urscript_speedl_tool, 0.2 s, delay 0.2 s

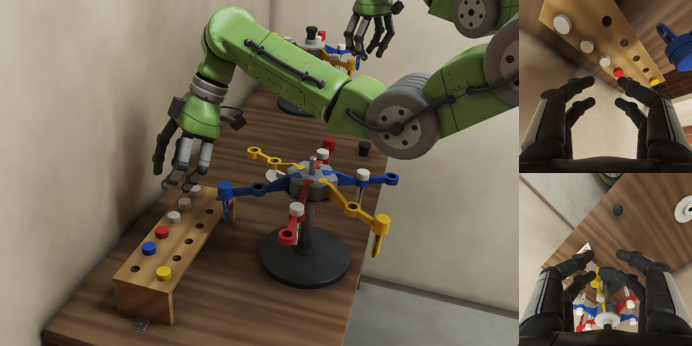R 274 413 1244, 0 100 0, -86 0 -51, 29, tips 18 -23 146, 18 23 146, -18 23 146, -18 -23 147. L -133 481 762, -37 91 -19, 44 -1 -90, 31, tips 19 24 147, 18 -24 147, -18 -24 146, -18 23 147. Base. Camera 647, 2 52 85, 100 -3 0

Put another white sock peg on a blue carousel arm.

speedl(in_tool([0.001, -0.001, -0.001, 0.00, 0.00, 0.00]), a=5) # right
rq_move(196) # right
set_thumb([0.000, 0.000, 0.000]) # right
set_index([0.000, 0.000, 0.000]) # right
set_middle([0.000, 0.000, 0.000]) # right
set_ring([0.000, 0.000, 0.000]) # right
speedl(in_tool([0.038, 0.002, 0.094, 0.00, -0.02, -0.01]), a=5) # left
rq_move(191) # left
set_thumb([0.000, 0.000, 0.000]) # left
set_index([0.000, 0.000, 0.000]) # left
set_middle([0.000, 0.000, 0.000]) # left
set_ring([0.000, 0.000, 0.000]) # left
set_base([0.000, 0.000, 0.00])
